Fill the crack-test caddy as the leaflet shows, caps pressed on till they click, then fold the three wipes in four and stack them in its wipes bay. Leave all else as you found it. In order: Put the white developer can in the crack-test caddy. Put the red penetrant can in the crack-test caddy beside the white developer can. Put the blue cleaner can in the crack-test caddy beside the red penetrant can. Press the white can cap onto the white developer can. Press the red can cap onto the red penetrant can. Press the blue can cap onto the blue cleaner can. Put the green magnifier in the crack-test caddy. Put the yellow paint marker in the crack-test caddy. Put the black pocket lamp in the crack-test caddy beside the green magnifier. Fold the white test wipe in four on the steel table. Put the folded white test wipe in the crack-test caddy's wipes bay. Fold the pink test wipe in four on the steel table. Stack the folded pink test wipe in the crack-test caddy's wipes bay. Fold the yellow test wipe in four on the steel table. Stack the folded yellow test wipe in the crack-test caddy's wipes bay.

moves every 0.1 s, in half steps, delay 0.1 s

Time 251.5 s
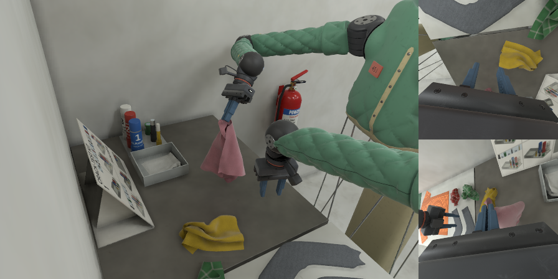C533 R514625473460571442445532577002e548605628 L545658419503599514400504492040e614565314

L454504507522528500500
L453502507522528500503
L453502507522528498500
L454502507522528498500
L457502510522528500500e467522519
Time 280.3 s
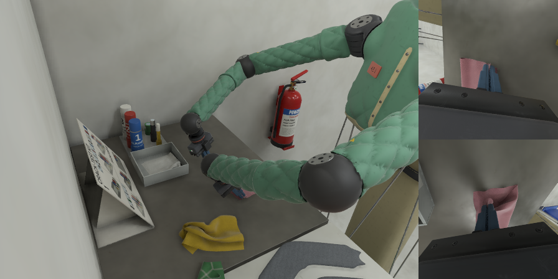C533 R503704518537593506563470572002e551627618 L536707469557580518428559463002e563598366

R492516502507522505500
R494510501505516503500
R496504501503510504500
R498500502502504502500
hold
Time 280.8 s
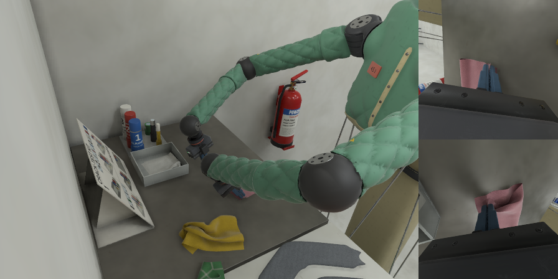C533 R501708518536593504572470562002e551628618 L536707469557580518428559463002e563598366

hold
R500496502500500502516 L505498495498500500516
hold
hold
hold
hold
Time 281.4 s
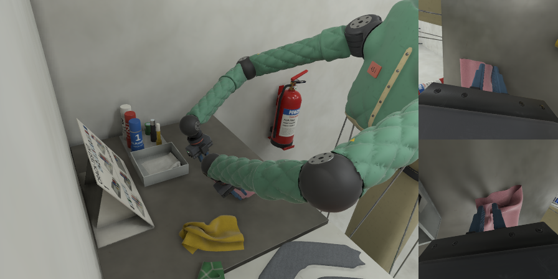C533 R501707518535593504572470562018e552628618 L537707468557581517428559463018e563597366

hold
hold
hold
R504496497
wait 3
R500492498 L499492496
